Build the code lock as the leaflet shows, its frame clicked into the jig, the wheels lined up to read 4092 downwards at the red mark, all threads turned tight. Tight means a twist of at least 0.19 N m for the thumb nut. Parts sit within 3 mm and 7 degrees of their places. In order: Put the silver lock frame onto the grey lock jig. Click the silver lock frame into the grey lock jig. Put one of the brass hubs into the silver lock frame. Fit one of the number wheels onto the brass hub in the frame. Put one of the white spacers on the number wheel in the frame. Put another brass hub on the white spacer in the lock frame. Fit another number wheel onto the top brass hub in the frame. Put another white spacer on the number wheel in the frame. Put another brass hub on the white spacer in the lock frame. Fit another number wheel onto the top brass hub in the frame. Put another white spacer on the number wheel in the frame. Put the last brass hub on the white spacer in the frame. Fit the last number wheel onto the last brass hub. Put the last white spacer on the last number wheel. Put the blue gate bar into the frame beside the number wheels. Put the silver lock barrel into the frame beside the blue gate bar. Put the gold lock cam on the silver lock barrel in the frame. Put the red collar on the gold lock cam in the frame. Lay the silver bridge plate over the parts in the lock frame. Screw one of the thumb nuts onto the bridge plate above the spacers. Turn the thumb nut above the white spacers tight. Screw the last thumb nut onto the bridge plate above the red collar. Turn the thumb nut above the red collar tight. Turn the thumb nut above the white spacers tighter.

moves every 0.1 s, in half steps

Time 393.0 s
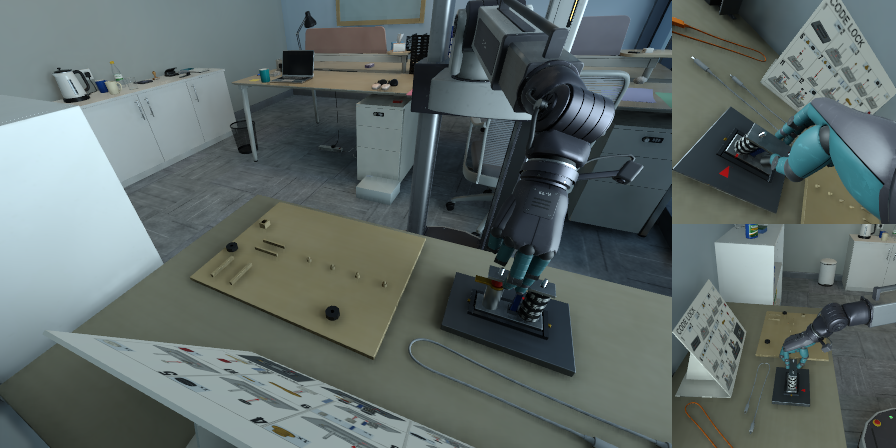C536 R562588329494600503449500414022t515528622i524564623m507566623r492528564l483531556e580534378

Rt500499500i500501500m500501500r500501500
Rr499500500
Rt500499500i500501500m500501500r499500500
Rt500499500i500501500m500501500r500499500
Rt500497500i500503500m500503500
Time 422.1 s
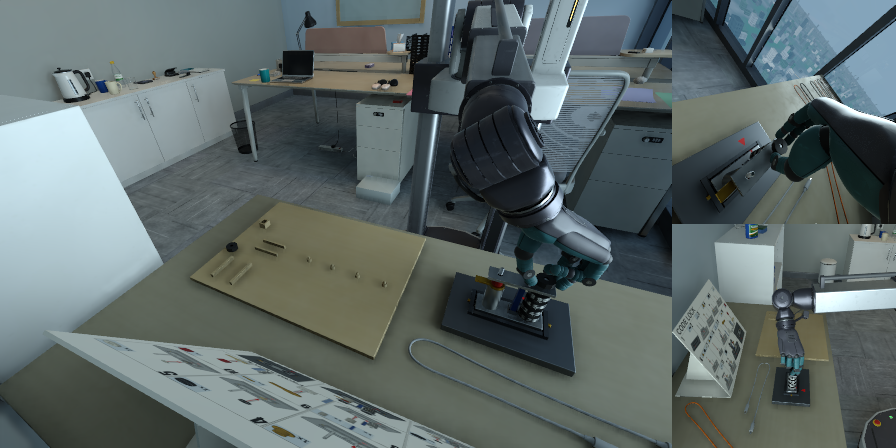C536 R570585326504600496599496487021t515530622i524565623m506565623r491531578l481532570e548533350

R498500502502586498500t500499500i500497500
R498500502500600500500i500497500m500501500
R498500502498606500500t500503499i499500500m500498499r500500499
R498500500498606500500t501509498i499498499m500496498r500499496l501500498
R500500500498606500500t501513497i499495499m500494498l502499496
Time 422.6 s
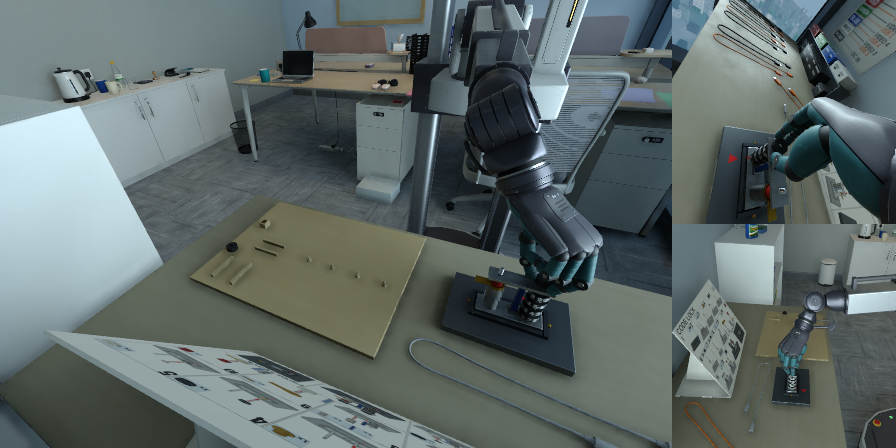C536 R570586326500600496556497417019t515530621i523565623m506564623r491531578l481532570e559533373

R500498500498602500500r501499496
R500498500498600502500m500494498r501499496l502500496
R500500498498600502500i499494499m500493498r500499496l502500496
R500500498498600502500r500499496
R500498496500600502500r500499496l501499496
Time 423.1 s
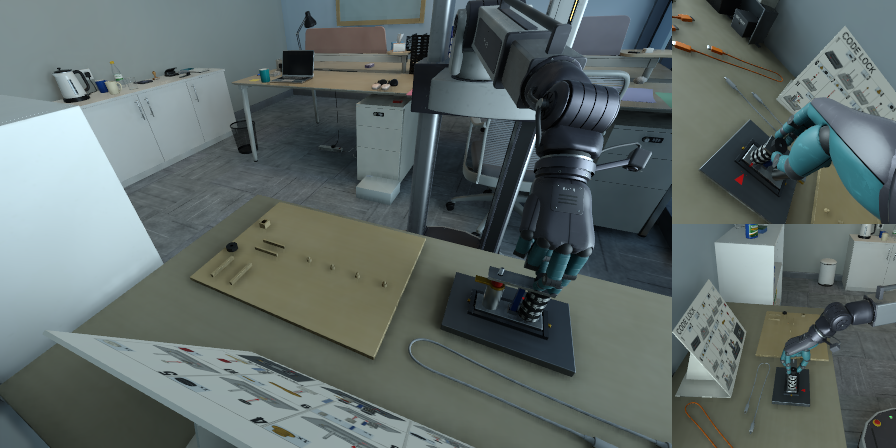C536 R570585326496600498456497410017t514532622i524564623m506563623r492530572l483531563e582533379

R498500496500604502500
R498500496500606502500t503511497r500499496l500499496
R498498496500604502500t503511496m500495498r500499496
R496500496502604502500
R496500498502606502500i499496499r500500496l501501498
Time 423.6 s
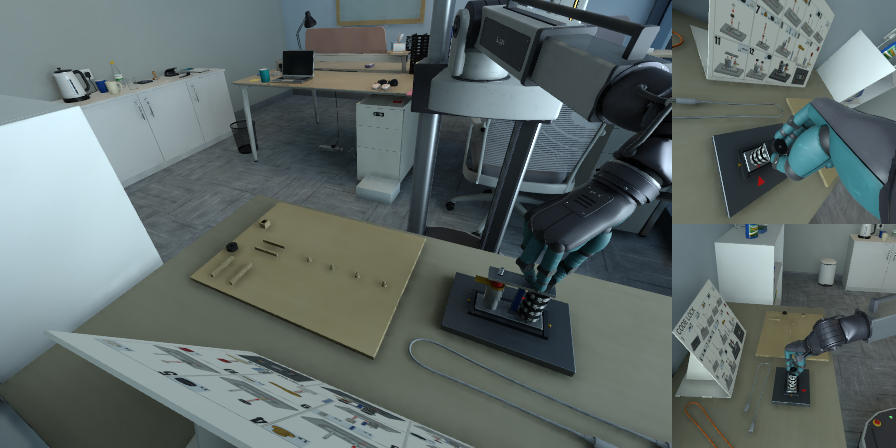C536 R570585326496600502401497487017t514531622i524563623m506563622r492528567l483530558e598533360

R496500498502606502500
R494500496502604502500
R494498498504600500500t502508498i499497499m500497499
R494498498504586500500t501502500i500499500m500499500r500500501l500500501
R496498498502568500500t501500500i500501500m500501500
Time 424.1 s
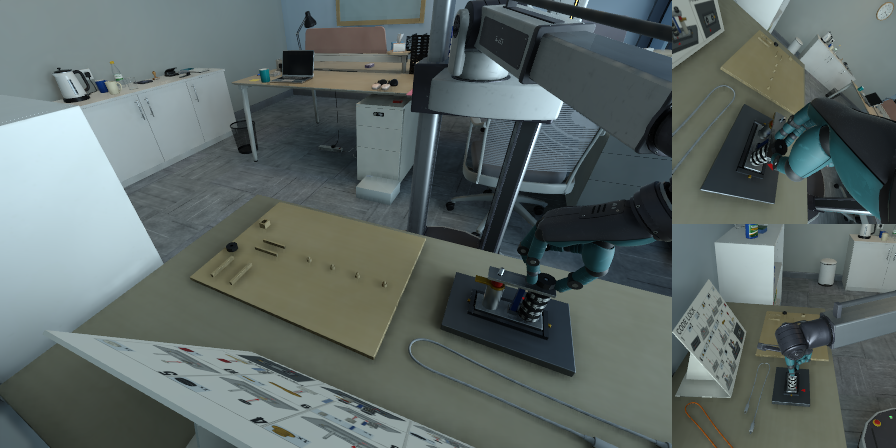C536 R570585326498600505427495568019t513529622i524563623m506563623r492529566l483531557e595533334

R496498498502536500500t501500500i500502500m500501500
Rt501500500i500502500m500501500
Rt501499500i500502500m500501500
Rt501497499i500504500m500504499
Rt501497499i500503500m500504500
